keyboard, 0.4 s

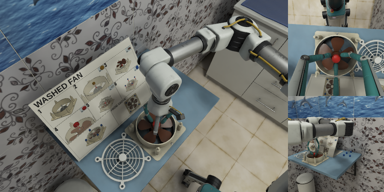R 64 765 335, 0 100 0, -94 0 -35, 37, tips 0 -25 200, 22 12 200, -21 12 200. Base. Camera 829, 2 85 52, 100 -2 0

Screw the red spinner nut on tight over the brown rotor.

> e2 x9 thumb 0 5 0 index -5 -3 0 middle 4 -3 0
